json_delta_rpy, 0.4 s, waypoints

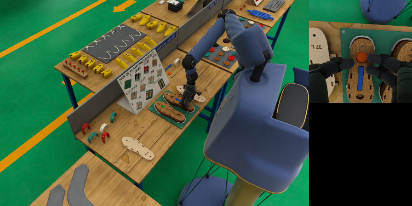R 424 -323 52, 0 0 -100, 18 98 0, 26, tips 0 -25 158, 15 24 161, -15 23 160. Base. Camera 52 930 1484, 30 -59 -74, -89 -46 0

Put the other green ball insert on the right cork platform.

{"arm": {"position": {"x": 51.0, "y": -133.2, "z": 5.2}, "rotation": {"roll": 0.0, "pitch": 0.0, "yaw": -0.1}, "thumb": {"thumb_x": 0.0, "thumb_y": 0.1, "thumb_z": 0.0}, "index": {"index_x": 0.0, "index_y": -0.3, "index_z": -0.1}, "middle": {"middle_x": 0.0, "middle_y": 1.0, "middle_z": -0.1}}}
